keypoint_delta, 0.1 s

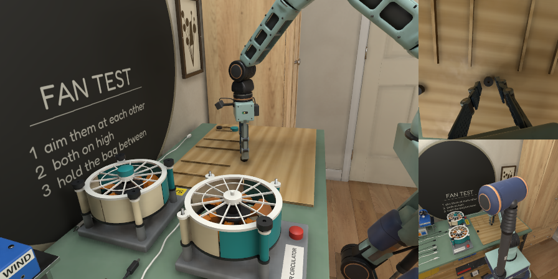R 100 391 893, 1 100 0, 0 0 100, 39. Base. Camera 442, -2 36 93, 100 6 0

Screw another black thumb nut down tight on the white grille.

R501510501498501499498501499
